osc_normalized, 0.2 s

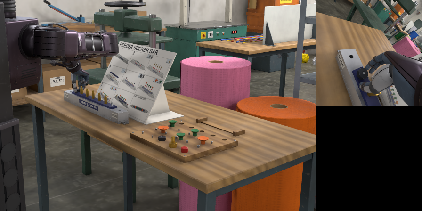R 541 111 66, 0 0 -100, 99 14 0, 31, tips 13 17 105, 20 62 105, 5 61 105, -8 34 55, -18 33 50. Base. Camera -1038 -1154 550, 85 46 -27, 48 -88 0

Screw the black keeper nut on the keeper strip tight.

[-0.002, 0.024, 0.004, 0.014, 0.009, 0.043, 0.22, 0.000, 0.000, 0.000, 0.000, 0.000, 0.000, 0.000, 0.000, 0.000, 0.000, 0.000, 0.000, 0.000, 0.000, 0.000, 0.000, 0.000, 0.000]
